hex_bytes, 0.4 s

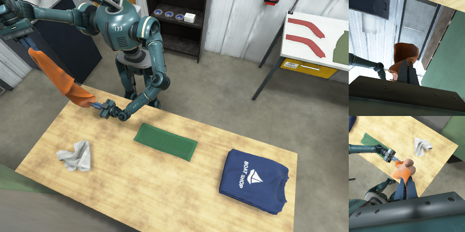R -643 534 621, 18 94 -29, -90 4 -43, 6. L -515 873 550, -94 -9 33, -34 0 -94, 3. Base. Camera 1936, -2 88 47, 100 3 0

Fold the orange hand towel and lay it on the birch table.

61090799E86A81A67DF435E97A85B080DB30819FF5800800800
